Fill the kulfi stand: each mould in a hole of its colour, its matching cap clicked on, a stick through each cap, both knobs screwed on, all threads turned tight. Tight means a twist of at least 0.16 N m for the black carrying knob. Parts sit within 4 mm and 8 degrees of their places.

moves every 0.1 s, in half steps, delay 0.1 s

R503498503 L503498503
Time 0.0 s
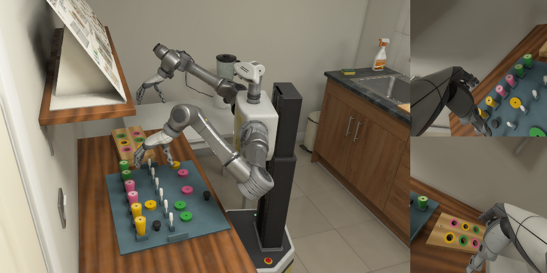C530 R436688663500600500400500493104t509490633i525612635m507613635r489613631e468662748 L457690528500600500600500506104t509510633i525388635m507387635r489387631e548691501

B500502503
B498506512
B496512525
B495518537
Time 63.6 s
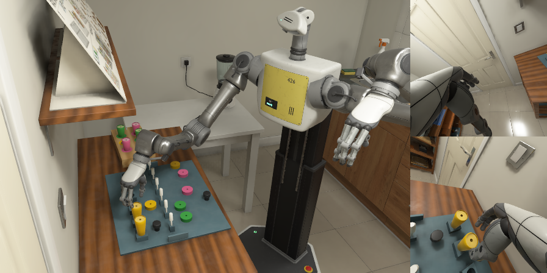C530 R437728519500600500448500415053t513516634i526585636m506585635r489544571e494703611 L596620442500600500573500568104t509510633i525388635m507387635r489387631e683621480

hold
hold
R496498507
hold
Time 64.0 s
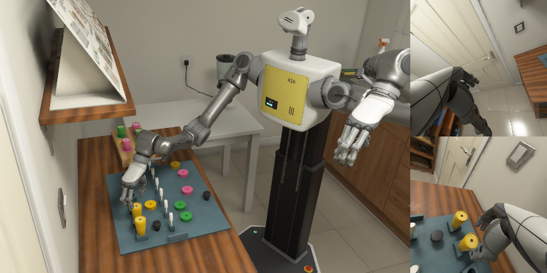C530 R437728519500600500448500415053t513516634i526585636m506585635r489544571e495703611 L596620442500600500573500568104t509510633i525388635m507387635r489387631e683621480

hold
hold
R502508502
R502520502
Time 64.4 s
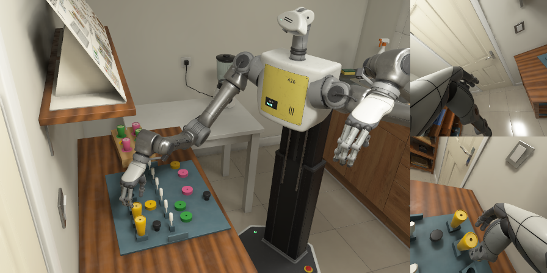C530 R437728520500600500448500415053t513516634i526585636m506585635r489544571e494703612 L596620442500600500573500568104t509510633i525388635m507387635r489387631e683621480

R502536502
R500544502t500502500i499498500m500499500
R500538502t501505500i499494500m500495500
R502526502t501509500i500491500m500492500
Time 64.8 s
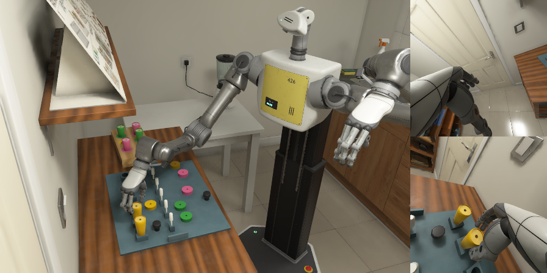C530 R437736520500600500448500415051t513517634i526584636m506584635r489544571e496705612 L596620442500600500573500568104t509510633i525388635m507387635r489387631e683621480

R501514504t502510500i500490500m500490500
Rt501505500i500495500m500495500
Rt500501500m500495500
Rt500504499i500497499m500499500
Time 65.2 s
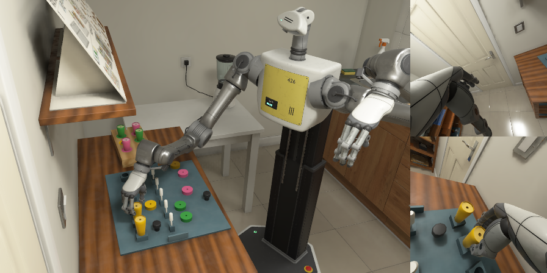C530 R437739520500600500448500415035t514524635i526576636m506575635r489544571e497705613 L596620442500600500573500568104t509510633i525388635m507387635r489387631e683621480

Rt501513497i499493498m500496498r500500498
Rt502521494i499490497m500493497r500500497
Rt502522494i499489497m500491497r500500497
R502494502t502521494i499488497r500500497
